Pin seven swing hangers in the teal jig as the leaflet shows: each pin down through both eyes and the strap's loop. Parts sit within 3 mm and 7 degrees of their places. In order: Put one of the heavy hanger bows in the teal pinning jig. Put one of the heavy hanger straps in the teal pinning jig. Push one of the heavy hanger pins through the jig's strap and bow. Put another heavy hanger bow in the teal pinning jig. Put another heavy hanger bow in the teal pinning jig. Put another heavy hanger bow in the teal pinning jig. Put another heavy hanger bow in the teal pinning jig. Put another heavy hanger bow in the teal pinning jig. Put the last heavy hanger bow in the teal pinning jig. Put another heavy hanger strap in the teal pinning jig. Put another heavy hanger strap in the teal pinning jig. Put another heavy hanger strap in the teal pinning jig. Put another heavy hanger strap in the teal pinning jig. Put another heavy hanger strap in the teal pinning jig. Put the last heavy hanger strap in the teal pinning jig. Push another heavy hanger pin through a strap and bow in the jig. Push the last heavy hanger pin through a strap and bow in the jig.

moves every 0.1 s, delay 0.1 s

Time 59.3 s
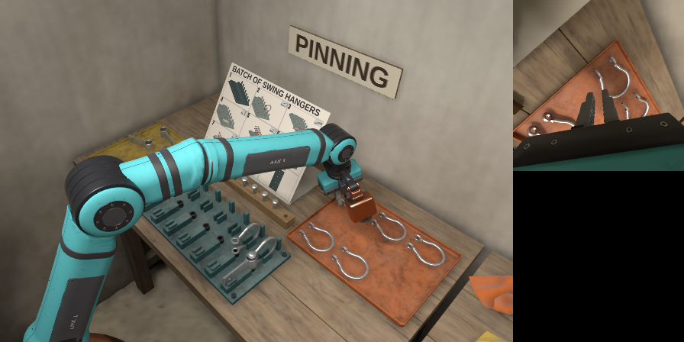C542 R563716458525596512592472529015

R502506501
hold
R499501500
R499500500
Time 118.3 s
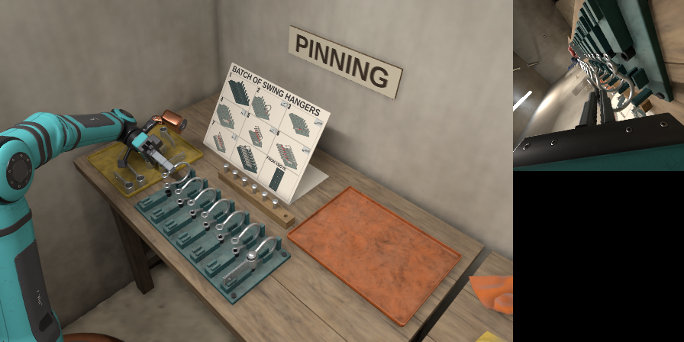C542 R438705477576527441505588548008

R500510499
R500509499
hold
hold
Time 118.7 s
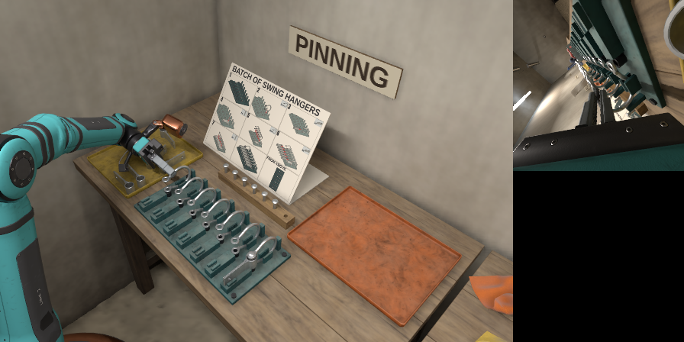C542 R438709477576527441505588547008

hold
hold
R500499498500500500514
R500499498500500500507
hold
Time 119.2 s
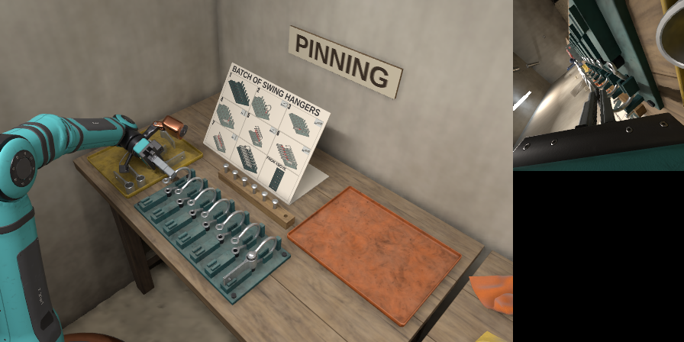C542 R438710477576527441505588548009

hold
R499498500
R495497503
R490495506501500500500
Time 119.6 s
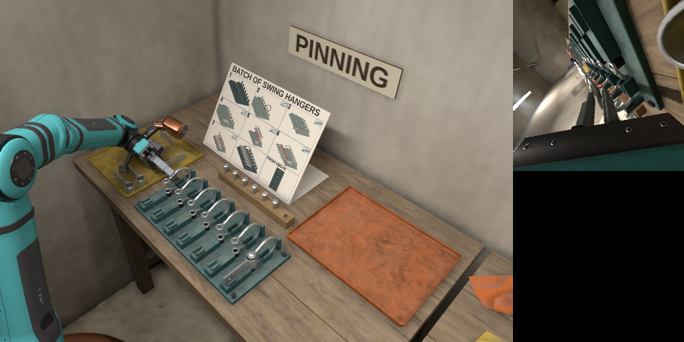C542 R438710477576527441505588547015

R487489509504501501500
R485482510510503501500
R484479509522507503500
R483480507534511504505
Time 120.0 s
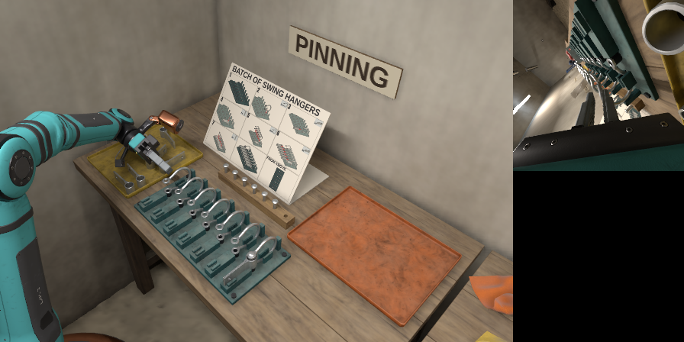C542 R435707480575530441505586551015

R480488507544517507500
R477498509550522509500
R473505511551528511500
R471509512550532513500
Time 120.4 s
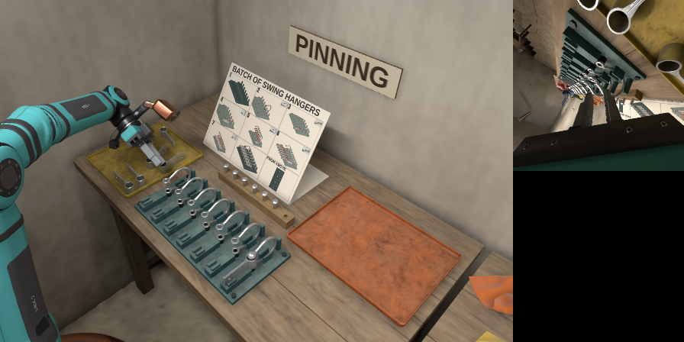C542 R428704483561563452513552584020

R471510512547536516500
R471510512544538518500
R471510512540540521500
R471510512535540523500
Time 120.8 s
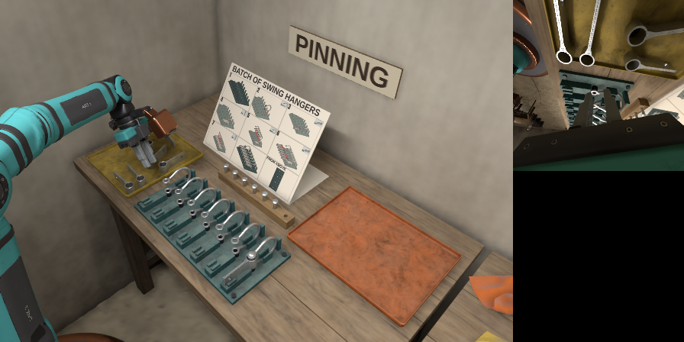C542 R420707487536588470539514591020

R469510513528536522500
R468511513521529519500
R470513512513518513500
R475513509
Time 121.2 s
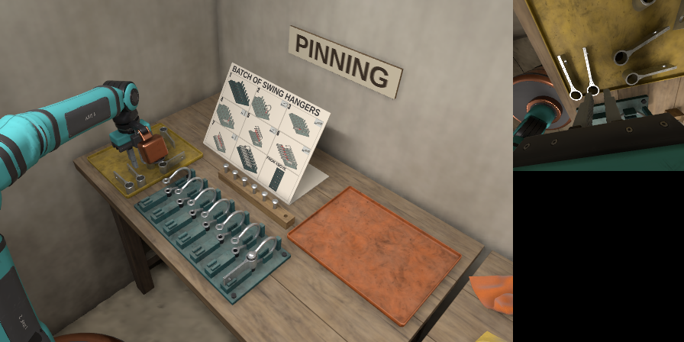C542 R409711492504600497574499567020

R483513505
R491511502
R496507500
R499504499500500500500
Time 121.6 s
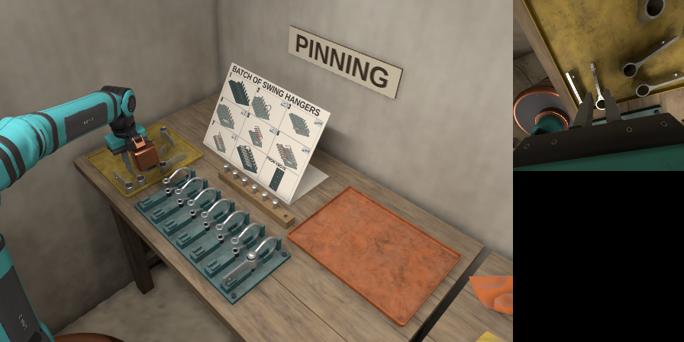C542 R403715494500600500577500564020

hold
hold
hold
hold
R500504499
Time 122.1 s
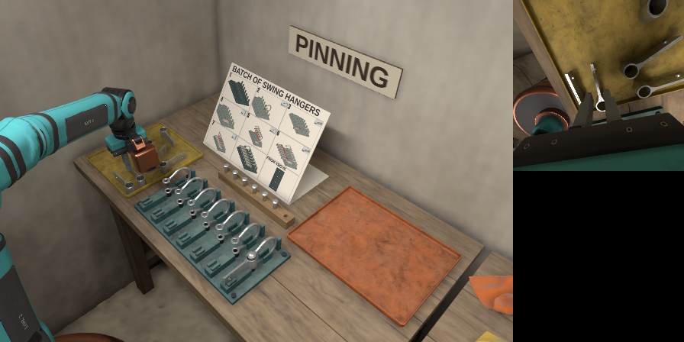C542 R403716494500600500577500564020

R500510499
R501517499
R501520499
R500518499
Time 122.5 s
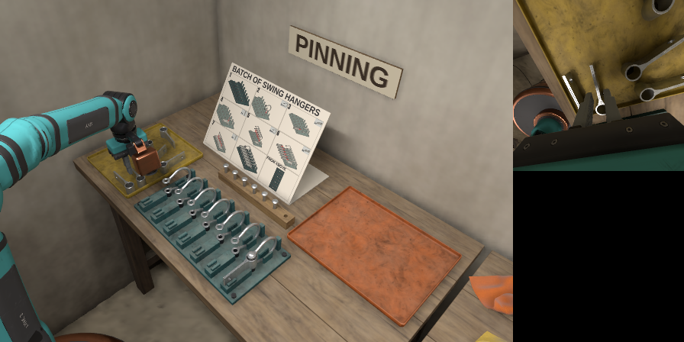C542 R403720494500600500577500564020

R500514499
hold
R500503499
hold
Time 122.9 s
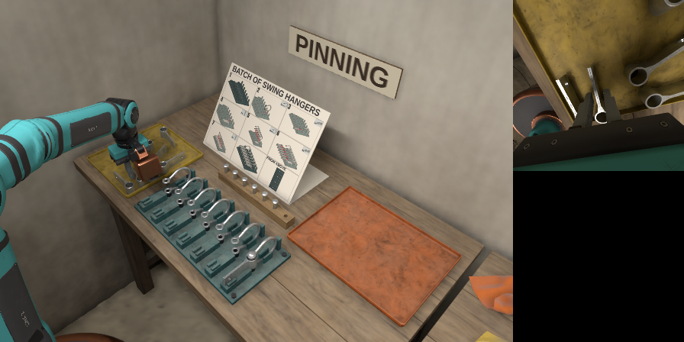C542 R404725494500600500577500564020

R500499499500500500480
hold
hold
hold
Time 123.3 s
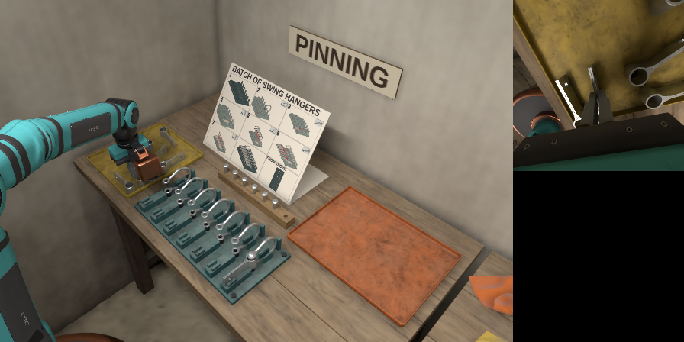C542 R404725494500600500577500564004

R499498499
R499492499
R500485498
R501474497
R503467496
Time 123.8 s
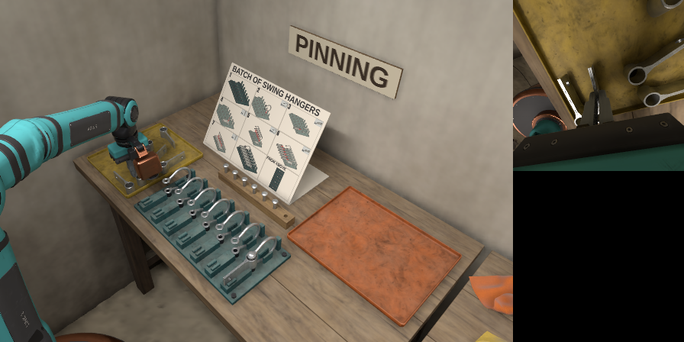C542 R404722494500600500577500564004

R505468493
R508475492
R507486492
R504493495
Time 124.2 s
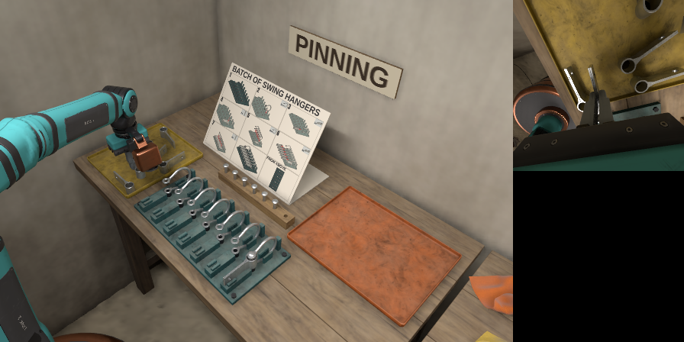C542 R405714492500600500577500564004

hold
hold
hold
R501493497
R504487493
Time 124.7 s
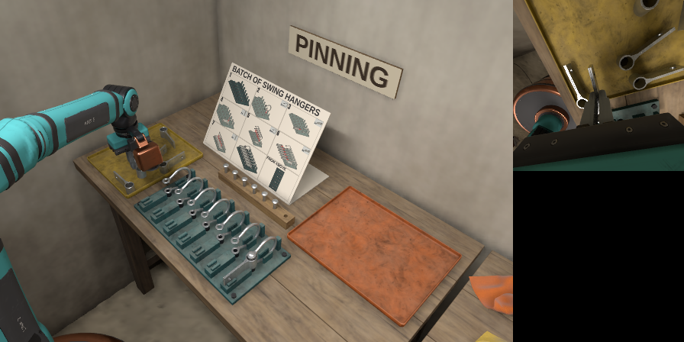C542 R406713491500600500577500564004

R512482482
R522479470501499500500
R533477455501493500500
R542476444500485500500
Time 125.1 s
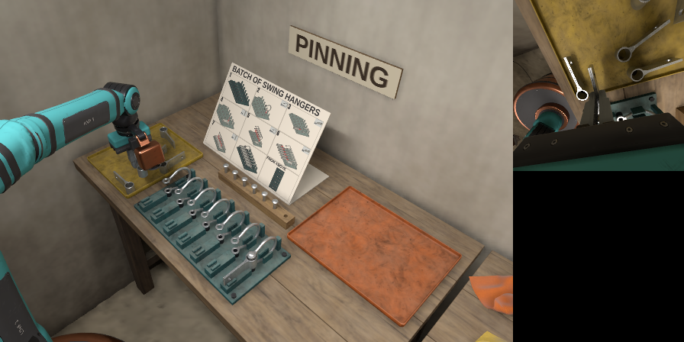C542 R409709487500600500577500564004

R546477437500471499500
R549479435500460499500
R549482433500451499500
R550485432500447499500
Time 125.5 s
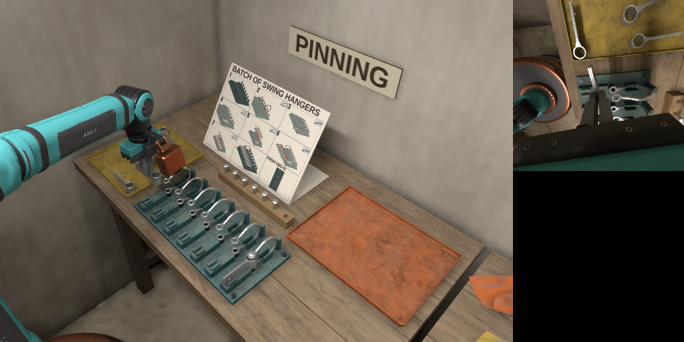C542 R421702472499600501563500578004

R550489432500446499500
R550494431500446498500
R549499432500446498500
R547504432500447498500
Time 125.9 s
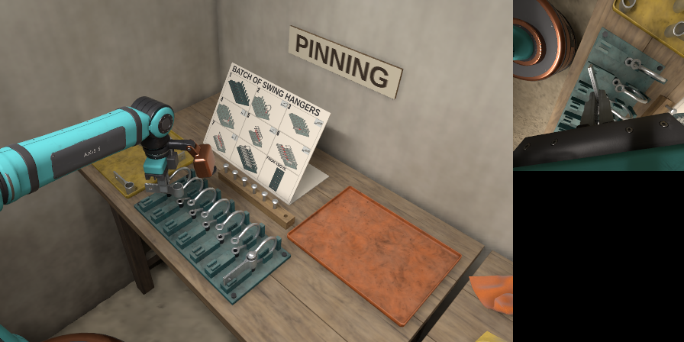C542 R440698448499600501502499600004

R546509431500449499500
R544513430500453499500
R543516429499464499500
R541519431499476499500
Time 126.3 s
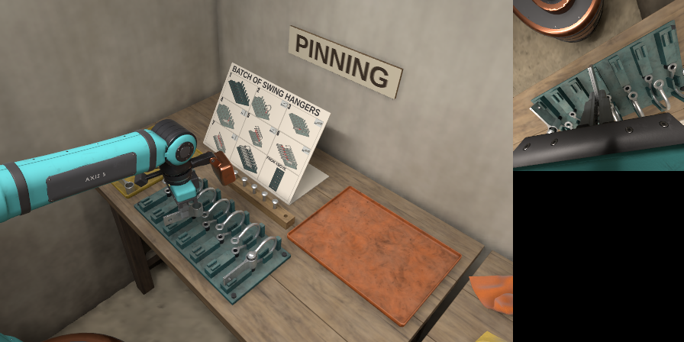C542 R455701426499600502448498585004

R536521440
R531522452
R524521470499498499500
R519520487
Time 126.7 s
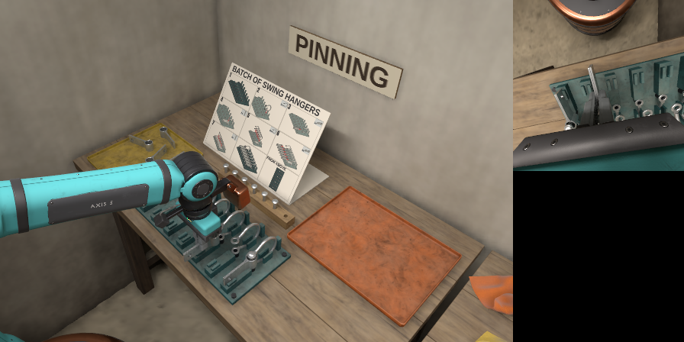C542 R467707407499600501431499573004

R513516498
R508511502
R504506502
R502503501
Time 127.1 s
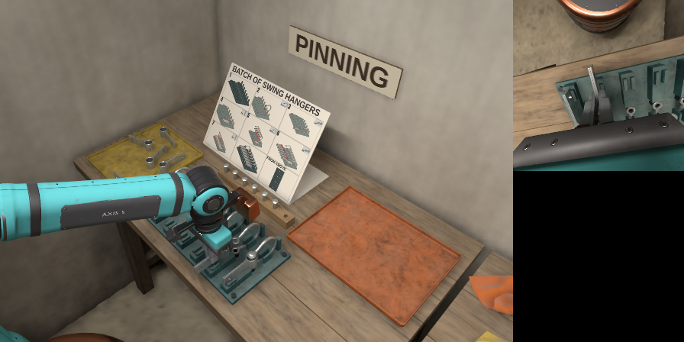C542 R473713404500600500431500572004

R501501501
hold
hold
hold
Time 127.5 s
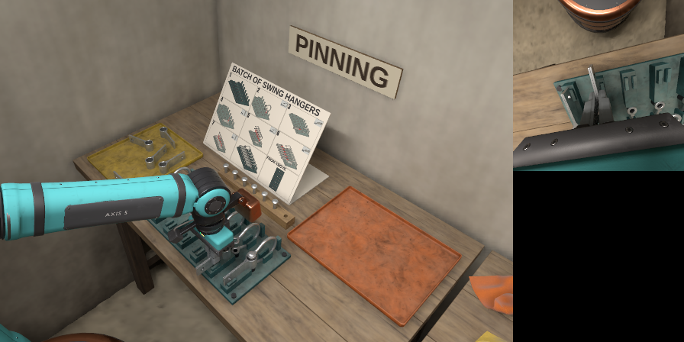C542 R473714404500600500431500572004

hold
hold
R499499500
hold
R498499500
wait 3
R499503500
R500507501
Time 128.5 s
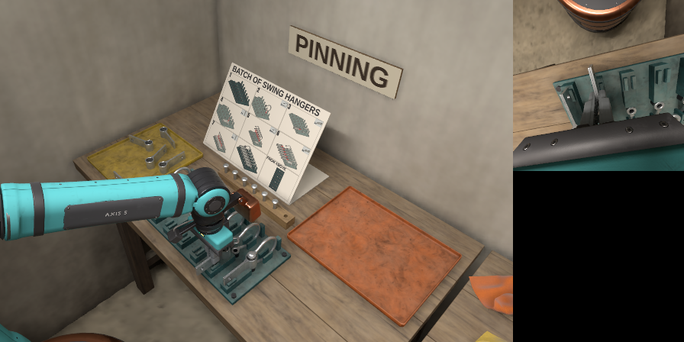C542 R473714405500600501431500572004

R503507504
R507504508
R511501511
R514499513
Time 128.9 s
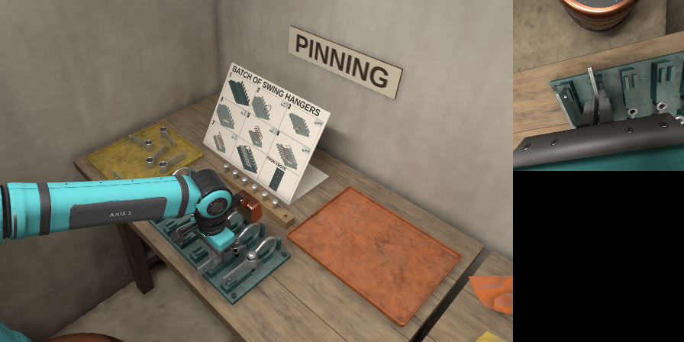C542 R475717406500600500431500572004

R513499512
R511499511
R507500507
R504501504
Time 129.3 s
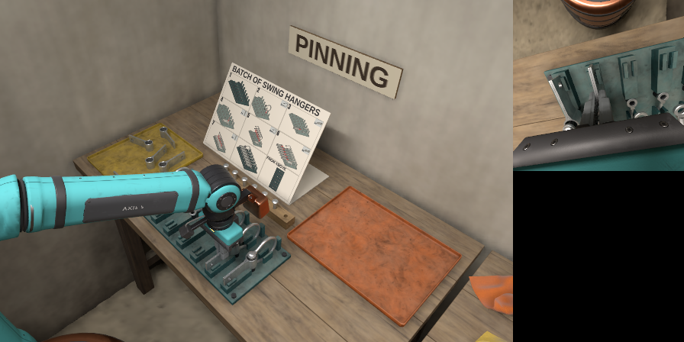C542 R479717410500600500431500572004

hold
hold
hold
hold
R499499500500500500516
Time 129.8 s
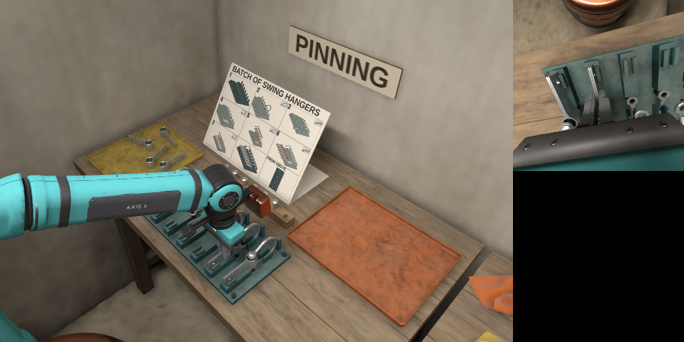C542 R480718411500600500431500572004

hold
hold
hold
R499495499
R499489499
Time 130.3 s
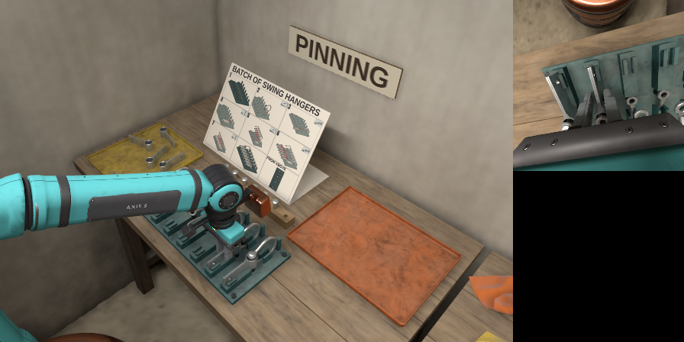C542 R479718411500600500431500572020

R498478500
R497468502
R489466509500501500494
R478474519500502500500
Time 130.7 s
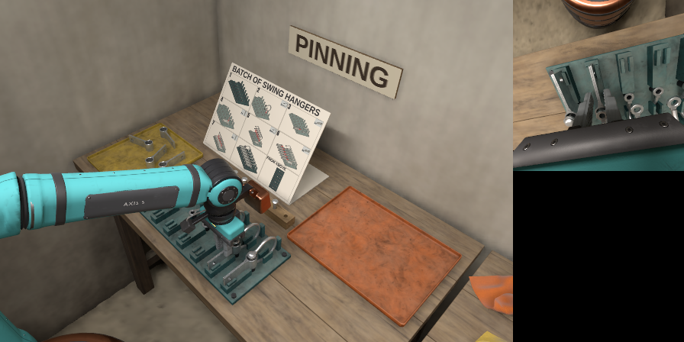C542 R479712411500600500431500572020

R463485532500509500500
R450493544500519500500
R441497552500530500500
R437498556500540500500
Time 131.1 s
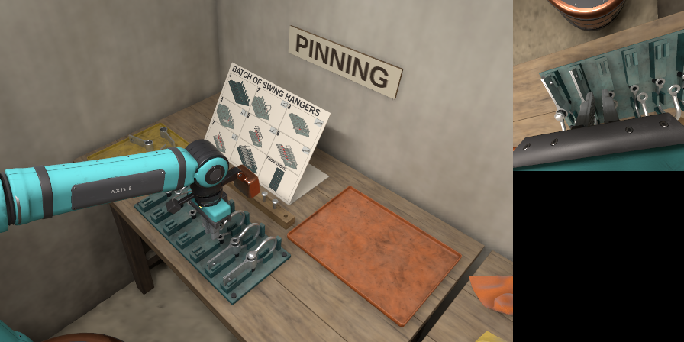C542 R470706420500600500437500578014

R435499558500546500500
R434499558500549500500
R434499558501549500500
R434499558501549500500
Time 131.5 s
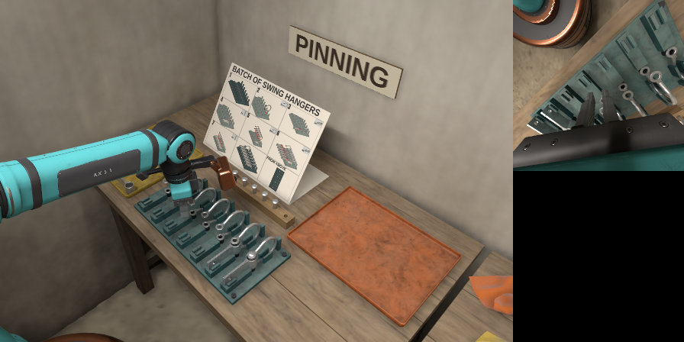C542 R452706436501600499473501596014

R434499558501550501500
R434499559501550501500
R434500559501547501500
R434500559501542501500
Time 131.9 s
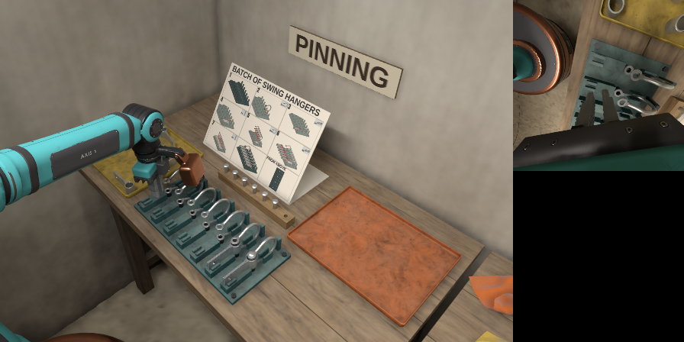C542 R431706454501600499527500596014

R435499557501532501500
R437499555500521501500
R445503548
R457512538
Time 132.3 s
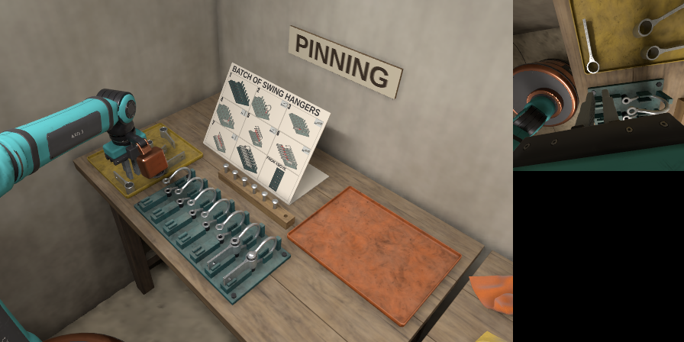C542 R408705475501600499568500573014

R472519525
R485524513
R494523504
R498518501
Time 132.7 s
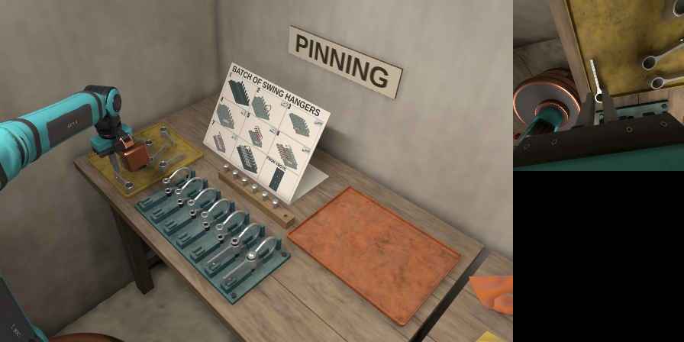C542 R397710485501600499570500571014

R499511499
R499506499
hold
hold
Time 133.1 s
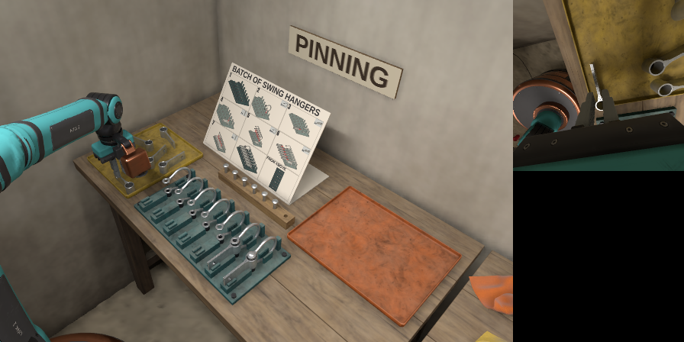C542 R396716486500600499570501571014

hold
R500499499
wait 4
R500498498
hold
hold
R500504498501501500500
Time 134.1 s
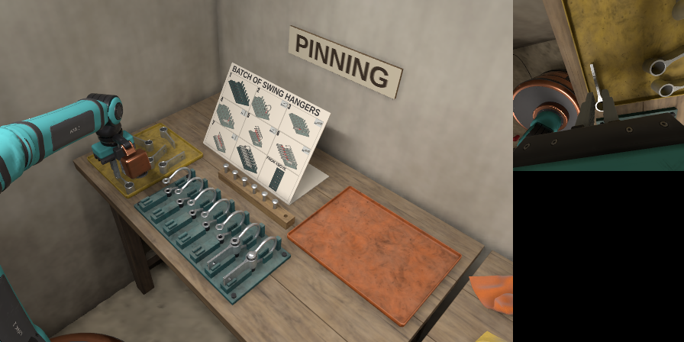C542 R396716485500600499570501571014

R500510498
R500516498
R500519498
R500518499
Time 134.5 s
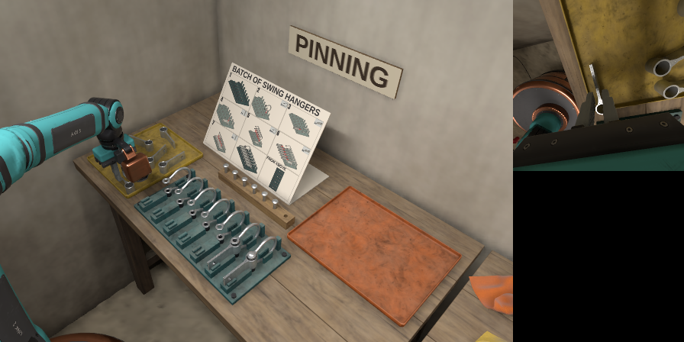C542 R396720485500600500571500570014

R500514498
hold
hold
R500500499
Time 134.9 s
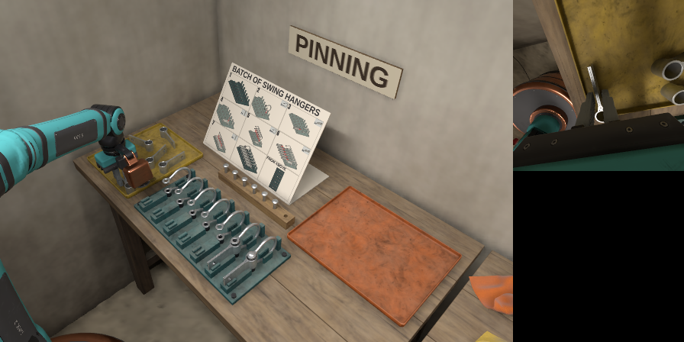C542 R396724485500600500571500570014

R500499499500500500486
hold
hold
hold
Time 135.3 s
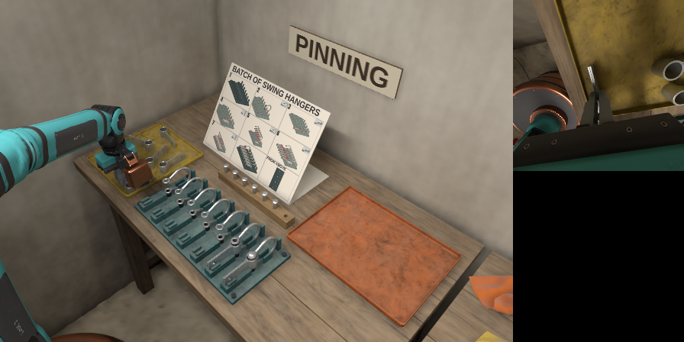C542 R396725485500600500571500570004

R499498499
R499492499
R500485499
R501474498
R503467497
R506468494
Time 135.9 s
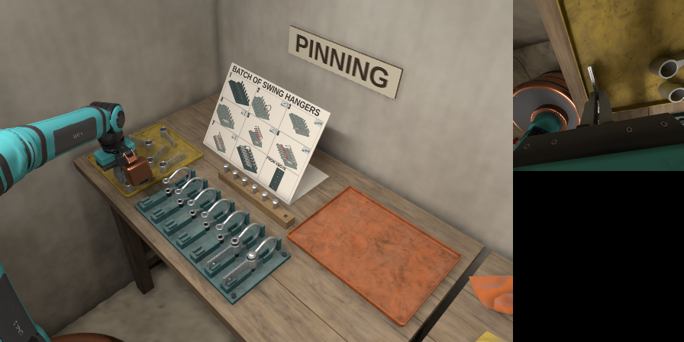C542 R396721485500600500571500570004

R509476492
R508486493
hold
hold
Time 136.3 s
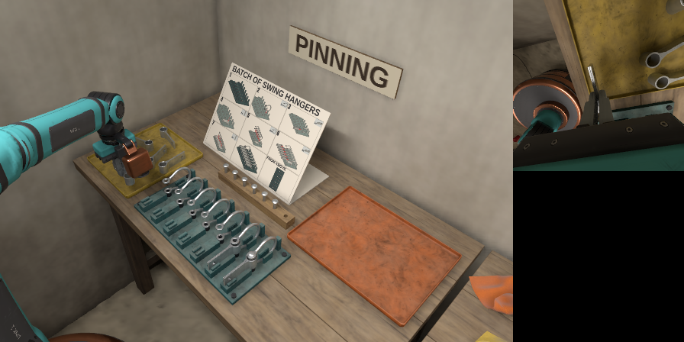C542 R398713483500600500571500570004

hold
hold
R501493497
R504489493
R513489483
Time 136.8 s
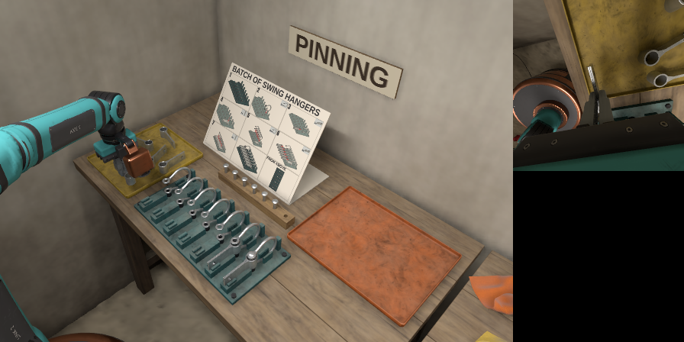C542 R399713483500600500571500570004

R522492472501498500500
R534496458501490500500
R542497448500480499500
R547498442500466499500
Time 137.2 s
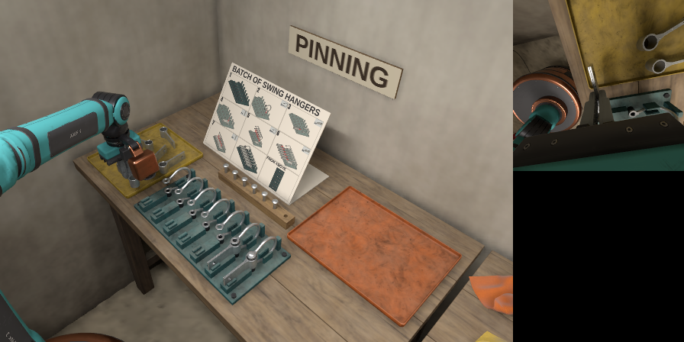C542 R405710476499600500569500573004

R548498441500455499500
R548498441500448499500
R548498441500446499500
R547499441500445498500
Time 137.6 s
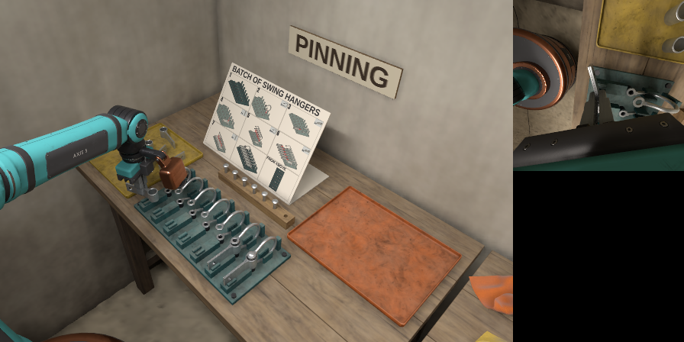C542 R419710460499600501539500592004

R546499442500445498500
R546499442500446498500
R547498442500447499500
R548498441500454499500
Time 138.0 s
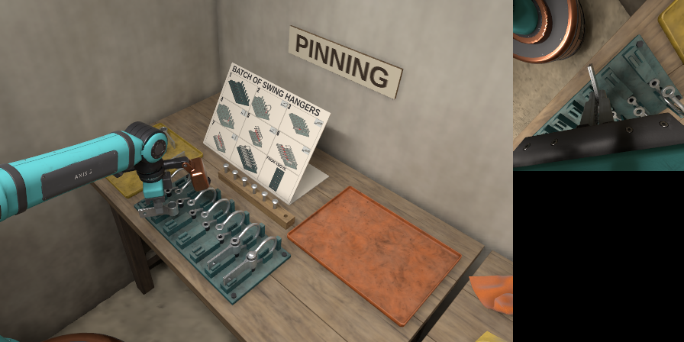C542 R434710442500600501479499598004

R549499440500466499500
R545499445500479499500
R540500454499489499500
R532503469
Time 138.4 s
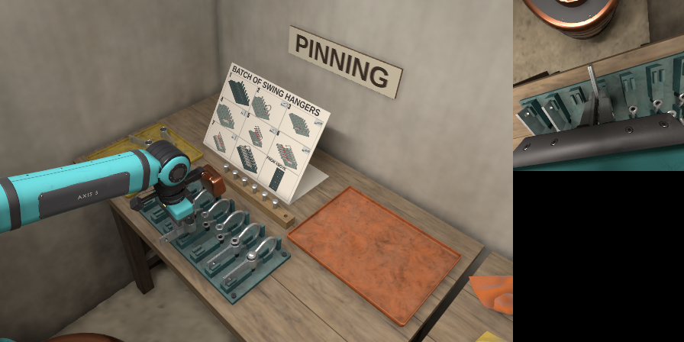C542 R451710421500600502434498575004

R524507485
R517508497
R511507503
R506505504
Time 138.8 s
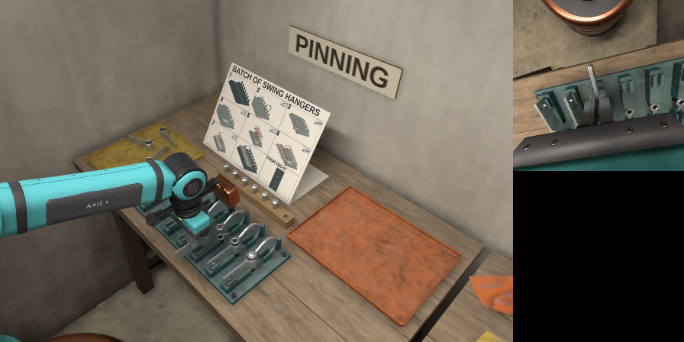C542 R460712414500600501431500573004

hold
R501501501
hold
R500499500
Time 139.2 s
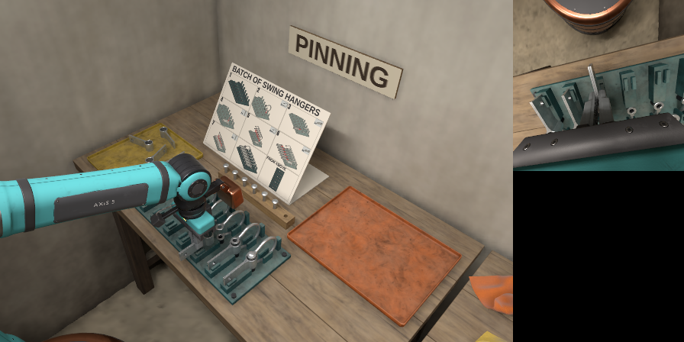C542 R462714415500600500431500573004

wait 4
R499499500
hold
hold
R500503502
R501508503
R504508506
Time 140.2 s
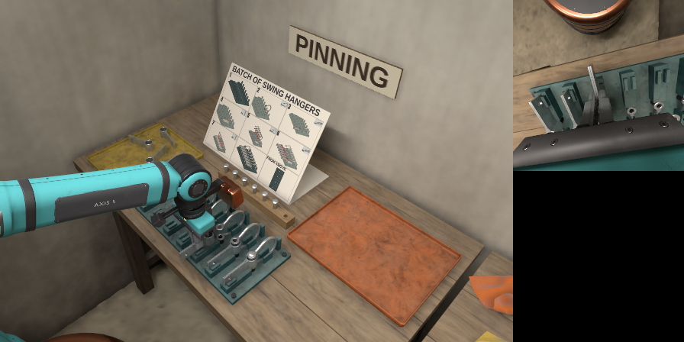C542 R462714416500600500431500573004

R508505509
R512501512
R514499513
R513499513
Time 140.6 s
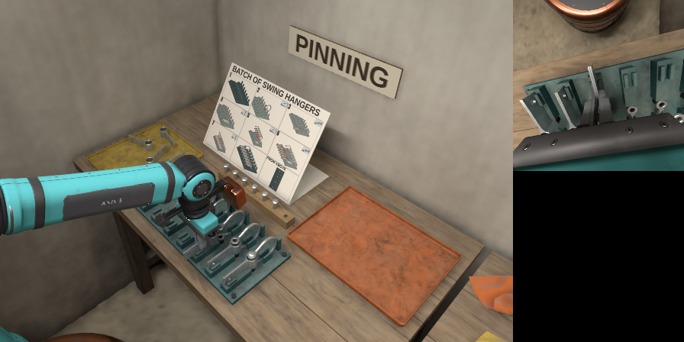C542 R464717418500600500431500573004

R510500510
R507500507
R504501504
hold
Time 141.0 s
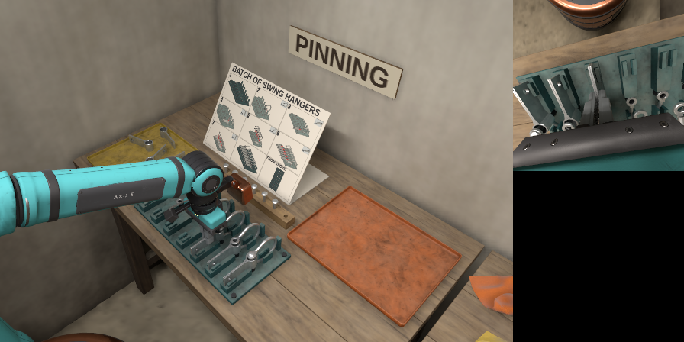C542 R468717422500600500431500572004

hold
hold
R499499500500500500516
hold
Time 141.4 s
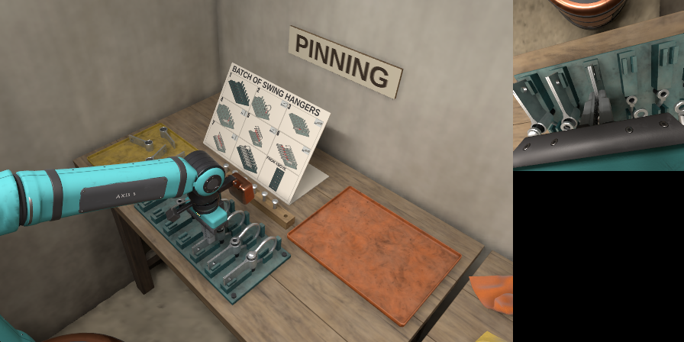C542 R469717422500600500431500572004

hold
hold
R499498499
R499492499
R499484499
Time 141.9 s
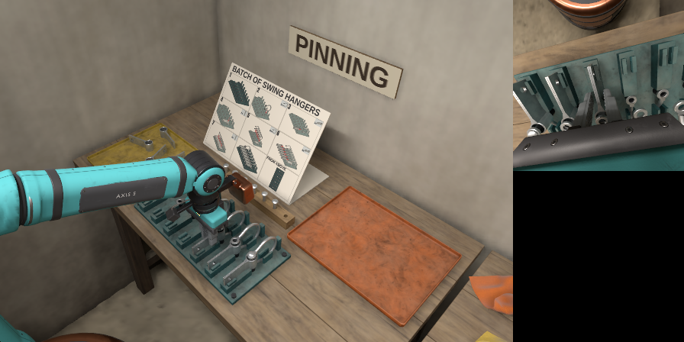C542 R469717423500600500431500572020

R499471501
R497462504
R491464515
R483474527500501500500
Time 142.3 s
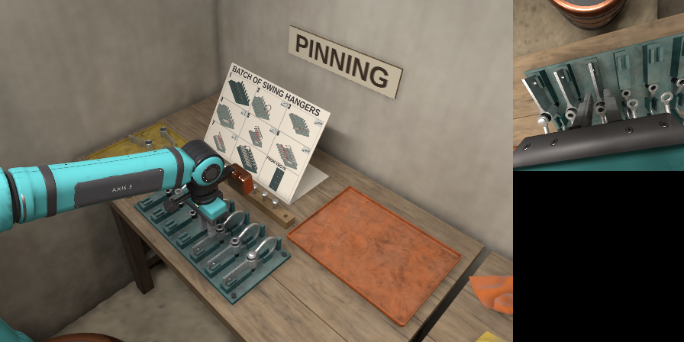C542 R468708423500600500431500573020

R473485545500506501500
R465493558501512502500
R459497567502519504500
R455499571502526505500
